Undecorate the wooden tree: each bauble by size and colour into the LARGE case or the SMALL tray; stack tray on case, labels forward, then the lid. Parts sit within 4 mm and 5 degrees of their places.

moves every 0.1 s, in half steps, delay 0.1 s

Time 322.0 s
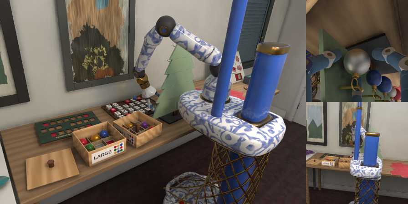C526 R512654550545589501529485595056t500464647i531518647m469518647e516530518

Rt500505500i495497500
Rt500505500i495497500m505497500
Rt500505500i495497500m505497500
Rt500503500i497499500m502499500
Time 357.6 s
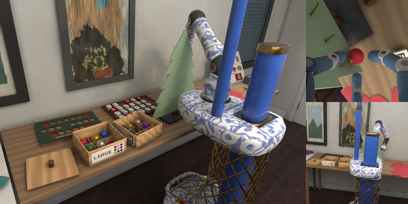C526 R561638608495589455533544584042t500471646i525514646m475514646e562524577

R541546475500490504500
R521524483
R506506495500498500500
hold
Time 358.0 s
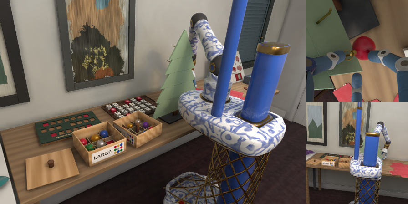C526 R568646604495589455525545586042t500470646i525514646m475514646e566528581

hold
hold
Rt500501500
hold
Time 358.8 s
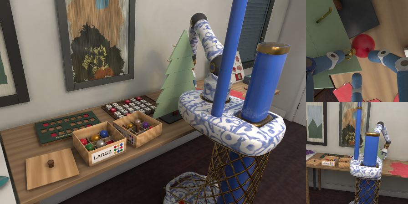C526 R568646604496589454525545586043t500469647i525514646m475514646e566528581

hold
hold
hold
Rt500504500
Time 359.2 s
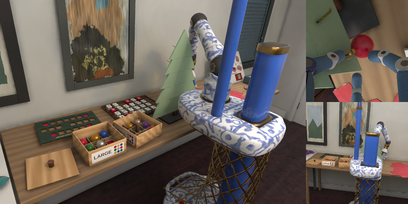C526 R568646604495589454525545586043t500470647i525514646m475514646e566528581

R500502500
hold
Rt500504499
hold
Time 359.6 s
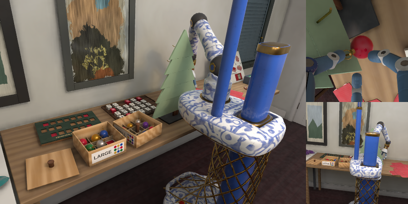C526 R568646604495589454525545586042t500470648i525514646m475514646e566528581

hold
hold
Rt500504498
hold
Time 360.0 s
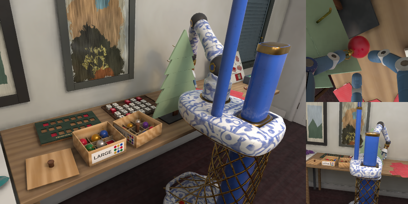C526 R568646604495589454525545585042t500470647i525514646m475514646e566528581

hold
hold
hold
Rt500502500
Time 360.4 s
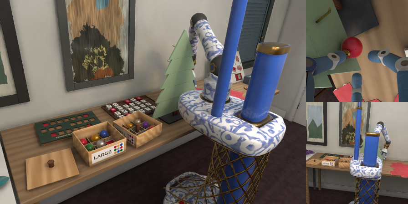C526 R568646604495589454525545586041t500472646i525514646m475514646e566528581

hold
Rt500501500i501501500m499501500
R499498503t500495500i506504500m494504500
R500494504t500492500i507504500m493504500
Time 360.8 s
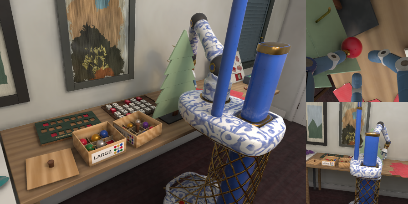C526 R568646604495589454525545586043t500471646i525515646m475514647e566528581

R500492504t500491500
R498490501t500495500m497502500
R496494497
R496498495
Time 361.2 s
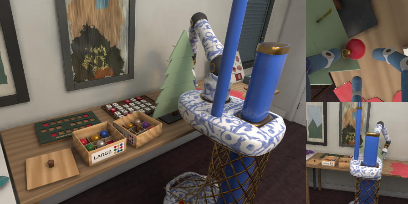C526 R568645605496589455525545586058t500462646i532518646m468518647e566527581

Rt500501500
hold
hold
hold
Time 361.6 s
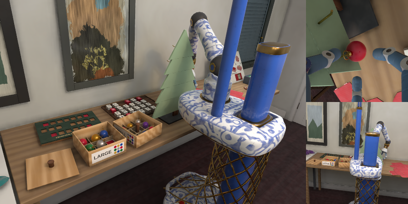C526 R568645604496589455525545586058t500463646i532518646m468518647e566527580

hold
hold
hold
hold
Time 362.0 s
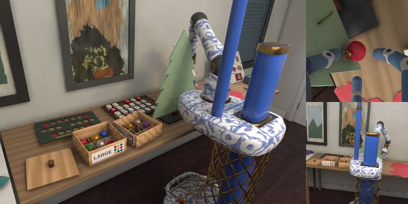C526 R568645604496589455525545586058t500463646i532518646m468518647e566527580

hold
R501502497
R497512490
R497522484
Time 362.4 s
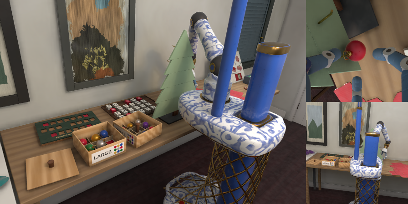C526 R568645604496589455525545586058t500463646i532518646m468518647e566527580

R497532479
R499538480
R500536482
R500528487
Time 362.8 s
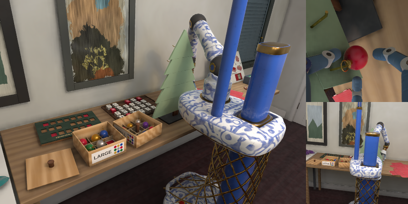C526 R567652600496589455525545586058t500463646i532518646m468518647e565529582

R501516493
hold
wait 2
R499502498t500504500i496498500m504497500
R499504498
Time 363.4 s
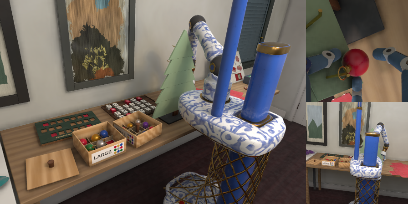C526 R567655599496589455525545586058t500463646i532518646m468518647e565531583

Rt500504500m504498500
Rt500504500i496498500m504498500
Rt500504500i496498500m504498500
Rt500504500i496498500m504498500
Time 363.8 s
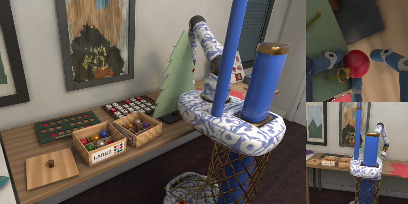C526 R567656598496589455525545586048t500468646i528516646m472516647e565531583

Rt500499500i496498500m501499500
Rt500501500i499499500m502498499
R496496502t500505499i495497498m507496498
R494490505t500509497i491495496m511494496
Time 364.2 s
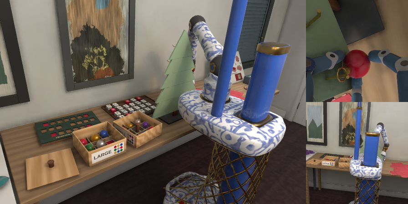C526 R567656598496589455525545586044t500469647i525515647m474515647e565531583

R485484516t500509497i490494496m512494496
R473478526
R455460531503496505500
R439438530503494510500
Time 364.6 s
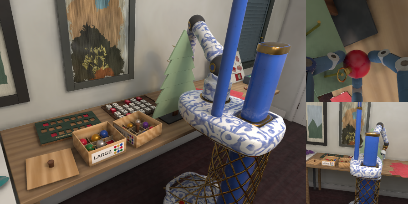C526 R563652602496589455525545586042t500471646i525514646m475515646e563531582

R425418519503490514500m510493496
R418408504503484514500
R413404486502478513500
R413408471500476509500
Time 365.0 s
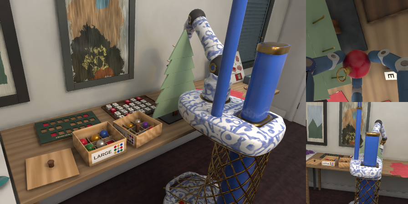C526 R546634605492590457512544589042t500471646i525514646m475514646e562523576

R409418455498472505500
R409428442496468502500
R411444427496466500500
R412458416495466498500
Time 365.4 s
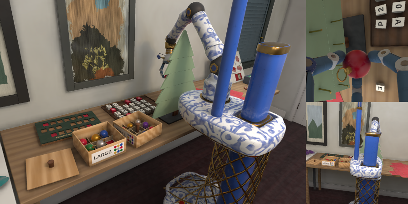C526 R528617595499589455491545589042t500471646i525514646m475514646e557514565

R414474406495466498500
R418488400495466498500
R423500397496466500500
R426506394496466502500
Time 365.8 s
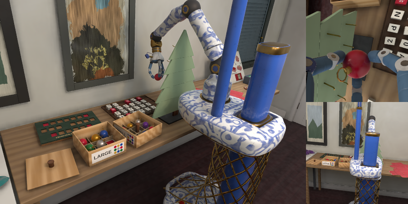C526 R511613574512588454470548583042t500471646i525514646m475514646e549511555

R430514392498468501500
R430520392499470503500
R432526393500470504500e453516458
R434530392500470504500
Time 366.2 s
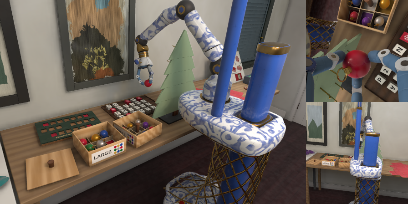C526 R494617549523588458449548571042t500471646i525514646m475514646e538513544

R433534390501472506500
R437538393502472508500
R437540393505472511500
R437540393506472513500
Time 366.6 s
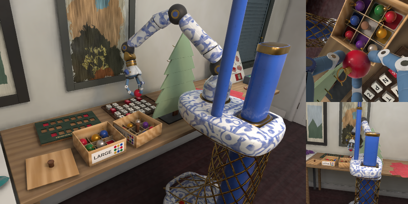C526 R483624529527589464434545561042t500471646i525514646m475514646e530518538

R437542393508472512500
R438544395509474514500
R438544395510474515500
R439544396512472516500
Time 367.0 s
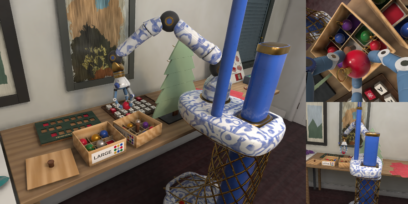C526 R469633506526593474420535548042t500471646i525514646m475514646e520525526

R442544404515474517500
R446542411515476517500
R454534429511482514500
R467526449508486512500
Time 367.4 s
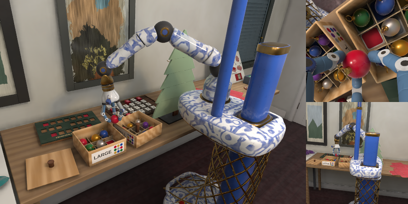C526 R457642486519597488409522535042t500471646i525514646m475514646e513536510

R482514476506492508500
hold
hold
hold
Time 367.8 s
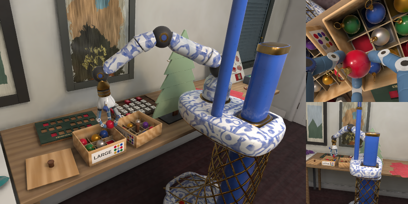C526 R454645481515599492406517531042t500471646i525514646m475514646e511540503

hold
hold
R500530500
R499560498
R498574496
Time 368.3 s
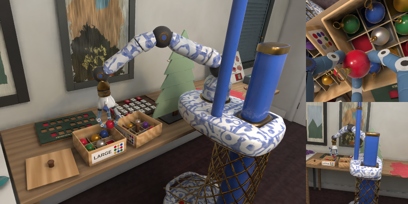C526 R454647481515599492406517531042t500471646i525514646m475514646e511542503

R499572498
R500556500
R500536500
R500516500
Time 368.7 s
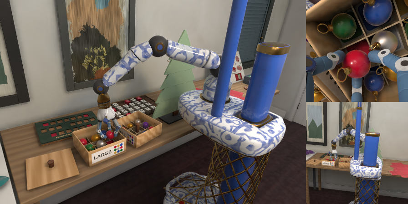C526 R454662481516598492407517531042t500471646i525514646m475514646e507552502

hold
hold
hold
R500502500t500504499i495497498m505496498
R500504500t500499500i499500500m501500500
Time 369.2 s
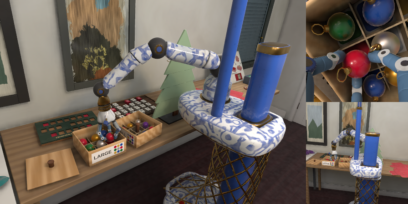C526 R454664481515599492406517531042t500471646i525514646m475514646e507553502

R500504500i501500500m499501500
Rt500499500i502501500m499501500
Rt500498500i502501500m498501500
R501498502i502501500m498501500
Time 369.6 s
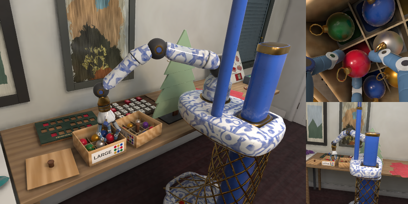C526 R454665481515599492406517531045t500469646i526515646m474515647e507554502

R501488502t500498500
R501474502i502501500m498501500
R505448502
R514430511501500502500
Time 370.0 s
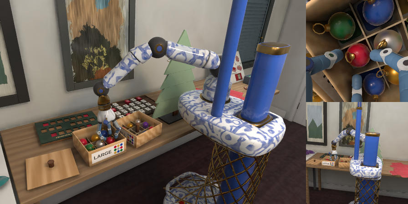C526 R454662481515599492406517531050t500467646i528516646m472516647e507552503

R542436535504500503500i501501500
R569456560507500505500
R588478575507498505500
R596492578505494506500
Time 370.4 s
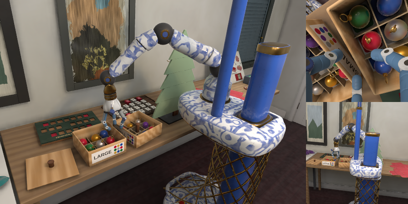C526 R462650488512599495406513531052t500467646i529517646m471517647e514534506

R596500574504492509500
R589502568505492511500
R572502556505494511500
R553502541504496509500
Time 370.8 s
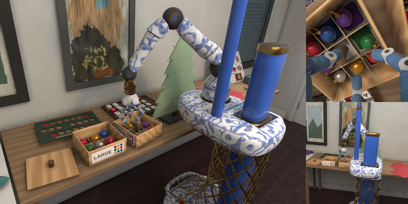C526 R481649504504600498404505527052t500467646i529517646m471517647e524519512

R530500521
hold
R501500502500500500500
hold
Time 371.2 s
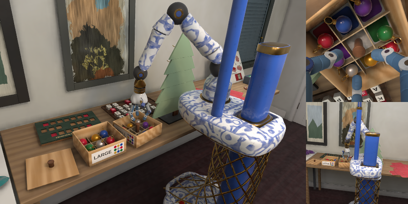C526 R488650509500600500403500525052t500467646i529517646m471517647e527515514

hold
R497514499t500502500i498499500m503498500
R496528497t500505500i496498500m505497500
R496542497
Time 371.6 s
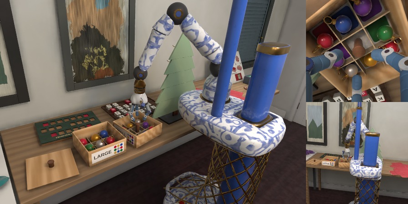C526 R488651509500600500403500525051t500467646i529517646m471517647e527516514

R496548497i496498500
R496544497t500503499i496497499m505497498
R497534499t500501500i499499500m501500500
R498518501
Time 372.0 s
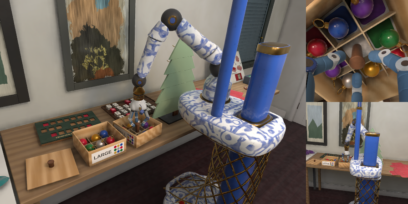C526 R487660509500600500403500525041t500472646i525514646m476514647e521523513

R500506500i500500501m498501501
hold
hold
R500502500t500502500i497499500m503498500
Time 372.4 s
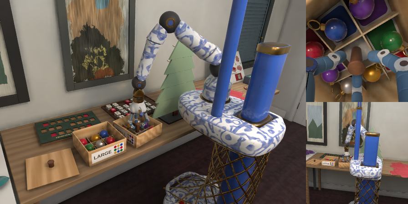C526 R487663509500600500403500525040t500472646i524514647m476514647e519525513

R500504500t500504500i495497500m505497500
Rt500504500
Rt500504500i495497500m505497500
Rt500504501i495497500m505497500
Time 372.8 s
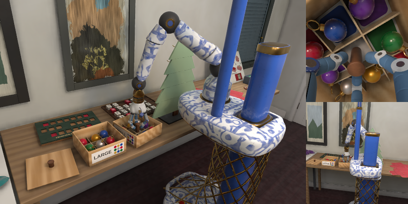C526 R487663509500600500403500525031t500476646i520512647m480511647e519525513

Rt500504501i495497500m505497500
Rt500505500i495497500m505497500
Rt500506500i495497500m505497500
Rt500506499i495497499m501500499
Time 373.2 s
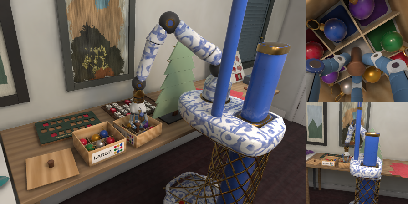C526 R487663509500600500403500525020t500481647i515509647m485509647e519525513

Rt500506497i493496496m508496496
R500494500t500514492i482490488m519489488
R500486500t500522487i473484480m528484480
R500468500t500523486i472483478m529483478
R500450500t500522487
